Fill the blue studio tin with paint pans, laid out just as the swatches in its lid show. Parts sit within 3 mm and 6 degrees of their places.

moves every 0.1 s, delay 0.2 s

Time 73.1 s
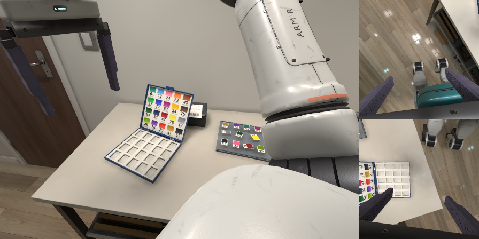C535 R453542329500600500435500424124e527487332 L442542240500600500557500582128e413489173 E445535

R541533512500535500460e541524523
R547534514500537500460e545534525
R550532514500538500476e548537521
R552529515500538500500e549542516
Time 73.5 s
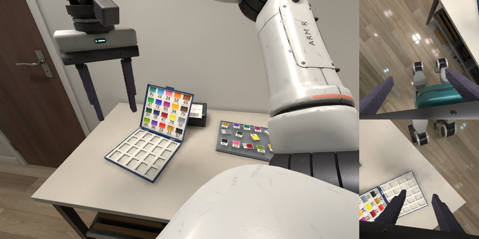C535 R470556334500600500407500464044e545496340 L442542240500600500557500582128e413489173 E445535

R553526515499538499500e549546511
R554526515499538499500e548550505
R555524516500538499500e546554499
R553521515500536499500e541556494
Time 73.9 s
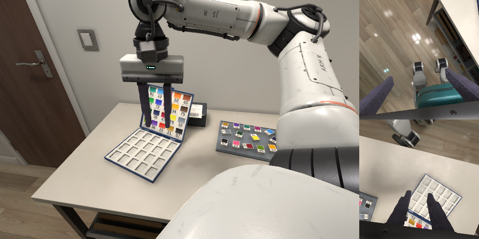C535 R493568341499600500402499521039e567517345 L442542240500600500557500582128e412489173 E445535

R541515512500527499500
R527509508500518498500
R520506506500514498500
R519506506500513499500
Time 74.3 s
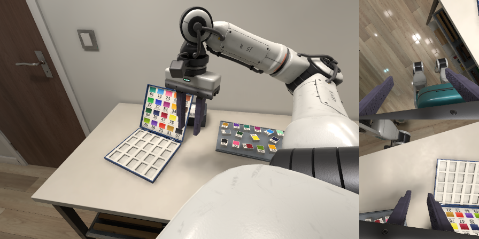C535 R511575346499600500419499559039e580536342 L442542240500600500557500582128e412489173 E445535

R519506506500512500500e513514491 Le500500499
R521507506500514500500e517509488
R533510509500521499500e526509480
R542512512500527499500e532509472
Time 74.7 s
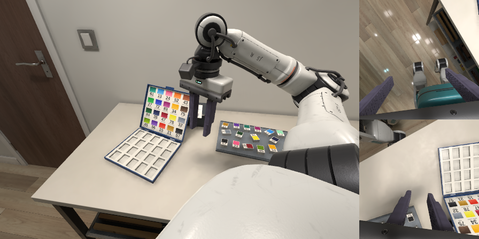C535 R519578348499600500433500574039e587543338 L442542240500600500557500582128e413489173 E445535

R549514514500532499500e535506465
R553514516500535500500e536500459
R557515516500537500500e534490455
R558514516500537499500e531479454
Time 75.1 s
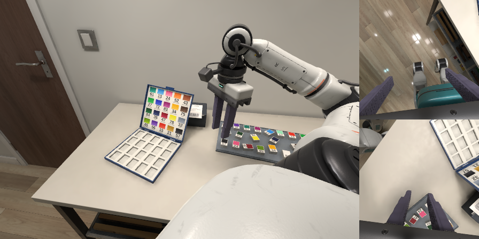C535 R540584354500600499473500596039e602546323 L442542240500600500557500582128e413489173 E445535

R558513517500537499500e523469457
R558512517501537499500e516466462
R558512517501538499500e510475470
R558511517501538500500e506489479
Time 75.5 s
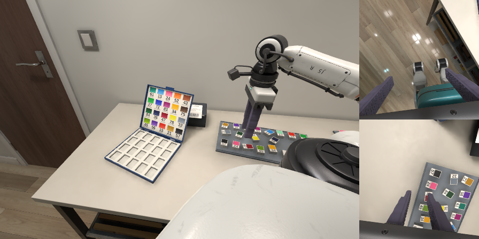C535 R566590362500600499530501595039e612534304 L442542240500600500557500582128e412489173 E445535

R558511517501537500500e504499487
R558511517500537499500
R557511517500537499500
R558510516500537499500
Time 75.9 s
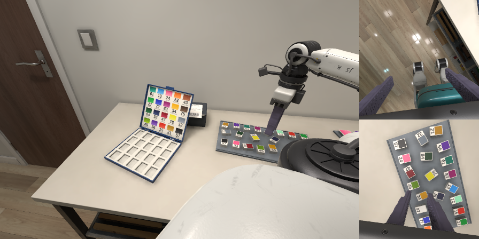C535 R591594369500600500577501564039e614531298 L442542240500600500557500582128e413488173 E445535

R558510517501537500500e498503508
R558510517501537500500e496505515
R554509517500536499500e493505519
R549507515500534499500e492506523
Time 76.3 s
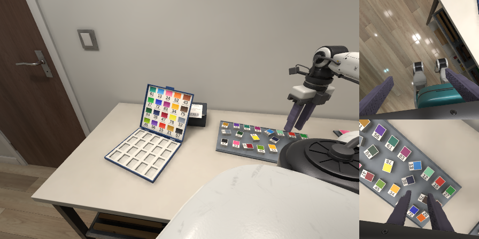C535 R617598376499600500599501512039e613531301 L442541240500600500557500582128e413488173 E445535

R537506512500527499500
R524505508500518499500
R511503505500509499500
R503501503
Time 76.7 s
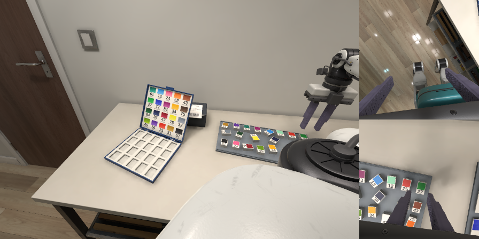C535 R634601381499600500596501471039e609534310 L442542240500600500557500582128e412488173 E445535

R500501501501500499500
hold
hold
R499501501500500500496
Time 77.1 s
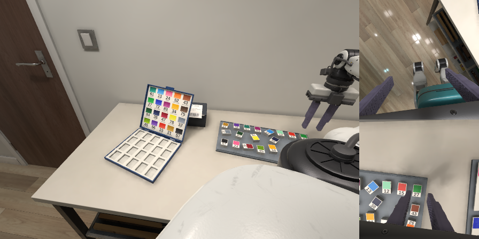C535 R635601381500600500595500468039e609534311 L442542240500600500557500582128e413488173 E445535

R499504501
R498509500
R496517500500499500500
R495523500500498500500
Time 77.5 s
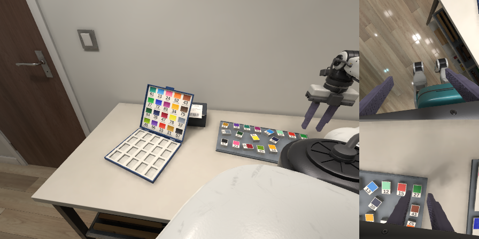C535 R635603381500600500595500468039e609534311 L442542240500600500557500582128e413488173 E445535

R496522500
R498518500
R500512501
R500507501
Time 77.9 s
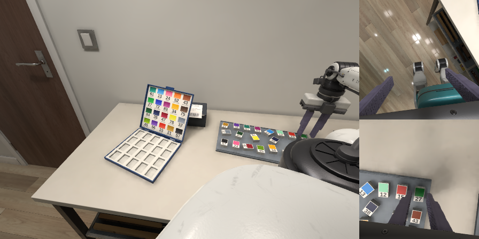C535 R634612381500600500595500470035e610537310 L442542240500600500557500582128e413488173 E445535

R500503500
hold
hold
R500500500500500500486
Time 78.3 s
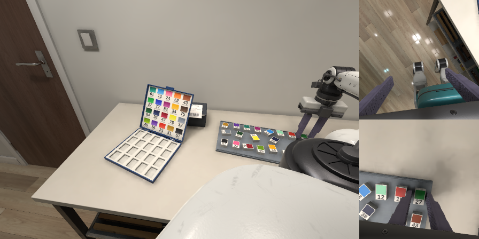C535 R634614382500600500595500470035e610538311 L442542240500600500557500582128e413488173 E445535

hold
hold
hold
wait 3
R500500500500500500495
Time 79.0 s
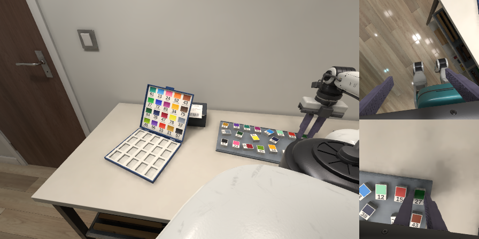C535 R634614382500600500595500470025e610538311 L442542240500600500557500582128e413488173 E445535

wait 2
R500493500
R499486500
R492482499
R482482498e504496492
R465485496
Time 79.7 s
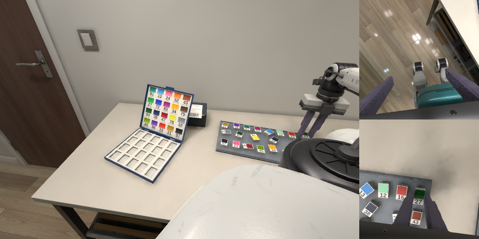C535 R632609381500600500595500470025e610536309 L442542240500600500557500582128e413488173 E445535

R449489493499501500500
R441494491499502501500
R438498490500502501500
R436500490500502501500e501499497
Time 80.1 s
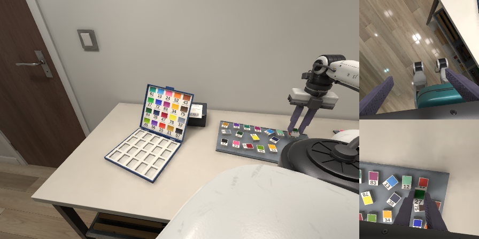C535 R613604379501600500595499469025e612533304 L442542240500600500557500582128e413488173 E445535

R436501489499502501500e499501503
R436501488499502501500e497501508
R437500488e495499512
R437500489500502501500e493502517
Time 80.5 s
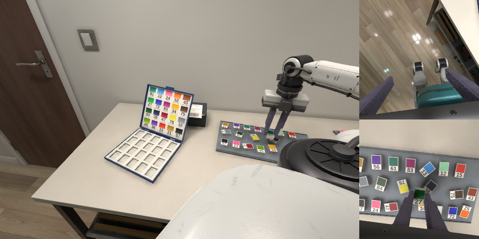C535 R585604374501600500594499466025e612532304 L442542240500600500557500582128e413488173 E445535

R437501490
R436501490499502501500
R436500490499502501500
R437500492500502501500
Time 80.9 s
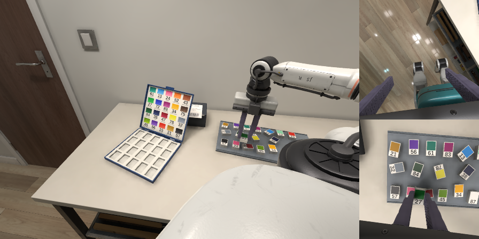C535 R557604369501600500593499464025e607532314 L442542240500600500557500582128e413488173 E445535

R437500493
R437500494500502501500
R437500496
R436500499500502500500
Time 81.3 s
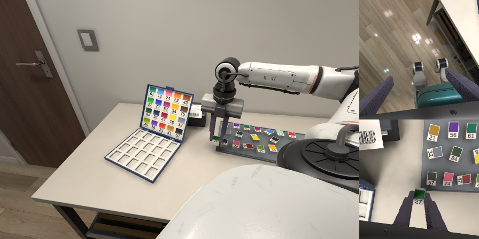C535 R530604366500600500592500461025e595535330 L442542240500600500557500582128e413488173 E445535

R437500501500502500500
R437500503
R437500506500501501500e444510526
R436500508500502501500e441506521
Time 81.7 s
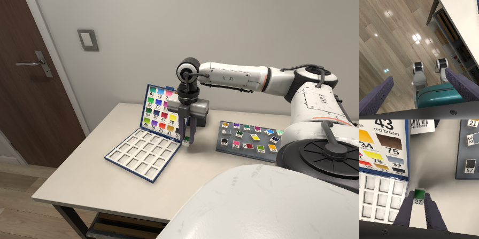C535 R502604366501600500591499459025e573541346 L442542240500600500557500582128e413488173 E445535

R437500511501502501500
R438501515501502501500
R440501518
R445503519501501501500
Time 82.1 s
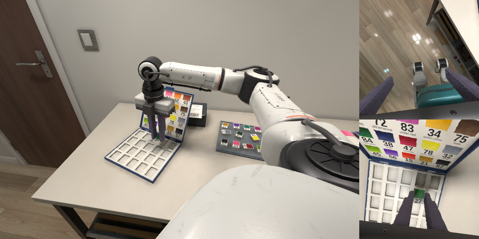C535 R474604371501600499590499456025e546544353 L442542240500600500557500582128e413488173 E445535

R452506519502501500500
R466507515
R480506510501501501500
R492504506
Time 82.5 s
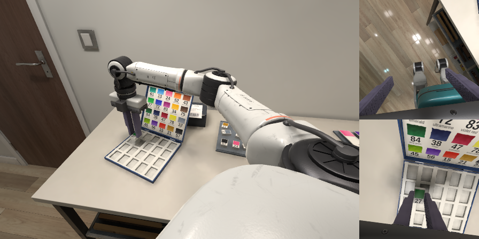C535 R454606378501600499589498455025e523545352 L442542240500600500557500582128e413488173 E445535

hold
hold
hold
hold
